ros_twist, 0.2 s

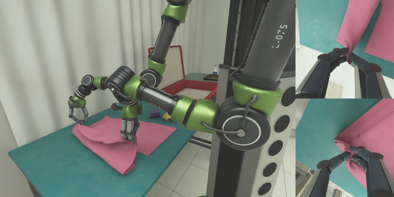R 592 -431 77, 14 11 -98, -99 -4 -14, 0, tips 0 5 140, 12 19 145, -12 17 146. L 345 -82 135, 13 11 -98, -63 -76 -17, 0, tips 0 16 144, 12 0 146, -12 0 145. Base. Camera 406 437 473, -24 -91 -33, -96 27 -4

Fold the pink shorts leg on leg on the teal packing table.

right_twist: {linear: {x: 0.000, y: -0.004, z: -0.003}, angular: {x: 0.00, y: 0.00, z: 0.00}}
right_gripper: {position: 0.000}
right_thumb: {thumb_x: 0.000, thumb_y: 0.000, thumb_z: 0.000}
right_index: {index_x: 0.000, index_y: 0.000, index_z: 0.000}
right_middle: {middle_x: 0.000, middle_y: 0.000, middle_z: 0.000}
left_twist: {linear: {x: 0.001, y: -0.005, z: 0.000}, angular: {x: 0.00, y: 0.00, z: 0.00}}
left_gripper: {position: 0.000}
left_thumb: {thumb_x: 0.000, thumb_y: 0.000, thumb_z: 0.000}
left_index: {index_x: 0.000, index_y: 0.000, index_z: 0.000}
left_middle: {middle_x: 0.000, middle_y: 0.000, middle_z: 0.000}
cmd_vel: {linear: {x: -0.214, y: -0.170}, angular: {z: 0.00}}
